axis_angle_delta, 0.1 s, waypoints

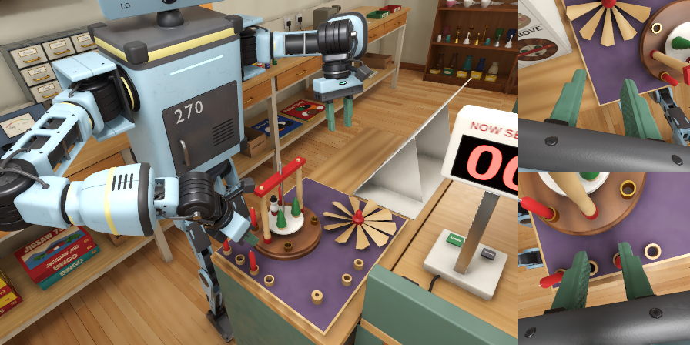R 422 -163 122, 1 47 -88, 100 -1 0, 31. L 437 173 274, 16 -8 -98, -45 -89 -1, 36. Base. Camera 846 -459 665, -62 52 -58, 69 71 -10

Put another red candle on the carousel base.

right position: 1.4 -0.8 -1.0; rotation: 0.12 -0.06 0.99 3.4
left position: 0.0 0.0 -0.1; rotation: -0.12 0.98 -0.13 0.1
base: 0.0 -0.1 0.0
